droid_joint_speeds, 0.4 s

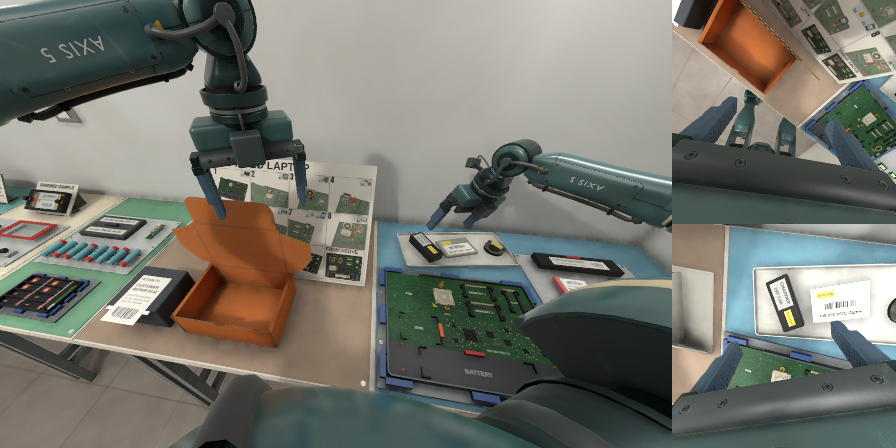R joints 58 89 -60 102 -89 71 -161, 429 -466 146, 27 11 -96, -9 -99 -14, 110. L joints 111 10 -84 85 -70 101 -102, 416 -21 327, 0 0 -100, 0 -100 0, 110. Torso joints 437. Base. Head -20 40. Camera 109 -29 522, 72 -26 -64, -34 -94 0

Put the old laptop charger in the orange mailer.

[0.72, -0.23, -0.97, -0.12, -0.27, -0.27, -0.07, 0.00, 0.00, 0.00, 0.00, 0.00, 0.00, 0.00, 0.00, 0.00, 0.001, 0.000, 0.000, 0.000, 0.00, 0.00]
